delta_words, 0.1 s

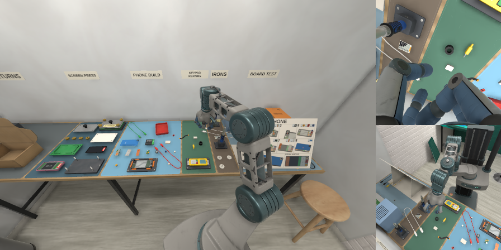R 109 517 621, 4 98 20, -95 -2 31, 33, tips 0 -26 157, -23 0 98, 0 26 158, -41 0 157. Camera 1498, 0 63 78, 100 0 0

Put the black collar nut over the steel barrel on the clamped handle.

R left 13 down 43 away 2 tipnear 6 cw 4 tipleft 2 open 1i500500500m500500500r500500500
